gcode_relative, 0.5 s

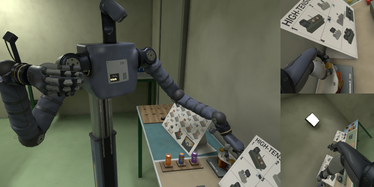R 422 -316 602, 32 95 -4, 95 -32 -1, 96, tips 15 -12 123, 21 106 124, 4 106 125, -13 107 122, -28 104 102. L 593 369 82, -1 0 -100, -100 -8 1, 21, tips 18 -29 124, 24 -64 124, 7 -65 124, -10 -41 58, -22 -41 52. Base. Camera 939 -495 711, -75 58 -32, 62 79 0

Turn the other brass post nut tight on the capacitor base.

T2 G91 G1 X0.1 Y0.8 Z-0.2 A0.0 B-0.2 C39.3 S26.5
T2 M100 (thumb) 1.8 8.7 1.9
T2 M100 (index) 0.5 -3.7 0.6
T2 M100 (middle) 0.1 -4.7 0.7
T2 M100 (little) -0.4 0.1 1.3
